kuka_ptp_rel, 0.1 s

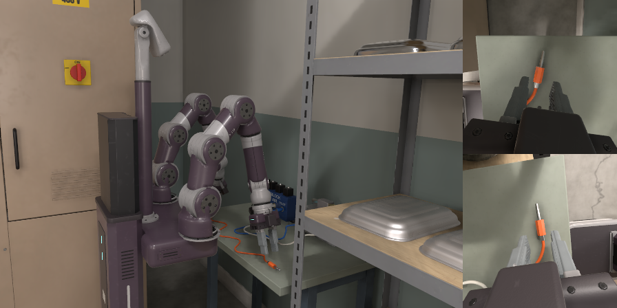R joints -9 9 24 134 -53 24 145, 301 -224 57, 3 -33 -94, -100 -9 0, 34. L joints 9 18 14 132 -67 21 136, 338 309 55, 6 34 -94, 99 -16 0, 34. Torso joints 527. Base. Camera -388 -1245 607, 46 87 -18, 89 -46 2

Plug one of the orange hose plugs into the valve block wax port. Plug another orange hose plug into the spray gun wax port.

R: PTP_REL {A1 0.45, A2 0.03, A3 2.75, A4 -1.44, A5 -2.92, A6 -0.72, A7 2.87}
L: PTP_REL {A1 0.47, A2 -0.12, A3 3.07, A4 -1.73, A5 -3.91, A6 -0.48, A7 3.40}
